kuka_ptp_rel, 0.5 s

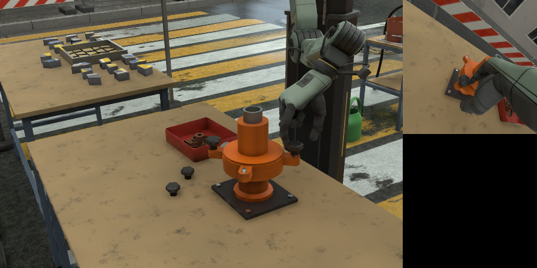R joints -46 21 92 -37 -101 67, 549 320 948, 0 0 -100, 85 -53 0, 34, tips 20 21 149, 19 97 150, 7 52 89, -13 49 79. Torso joints 734. Base. Camera 1483 853 1440, -66 -62 -41, -67 74 -5

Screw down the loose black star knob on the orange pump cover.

PTP_REL {A1 -1.96, A2 4.76, A3 -7.56, A4 0.42, A5 1.33, A6 3.06}
GRIP(29.0)
SET_index({index_x -0.2, index_y -4.1, index_z 0.1})
SET_base({forward -0.3, left 0.0, turn_left 0.03})
